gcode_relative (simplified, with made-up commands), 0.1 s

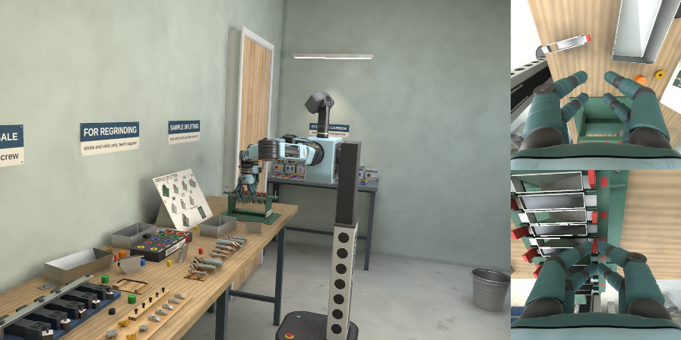R 462 -82 164, 0 4 -100, 0 -100 -4, 2, tips 18 -10 131, 19 8 131, -19 7 130, -19 -5 131. L 393 234 159, -1 0 -100, 100 -1 -1, 22, tips 19 19 131, 19 -19 131, -19 -19 131, -19 19 131. Base. Camera -310 2284 623, 30 -94 -14, -95 -31 5

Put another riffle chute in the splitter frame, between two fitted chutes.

T1 G91 G1 X-2.1 Y10.0 Z14.0 A-0.5 B0.2 C1.5 S9.1
T1 M100 (thumb) 0.0 -2.2 0.3
T1 M100 (index) 0.0 2.5 0.1
T1 M100 (middle) 0.0 2.8 0.2
T1 M100 (ring) 0.0 -2.8 0.2
T2 G91 G1 X-2.5 Y8.7 Z-13.3 A-0.1 B-0.2 C3.3 S22.0
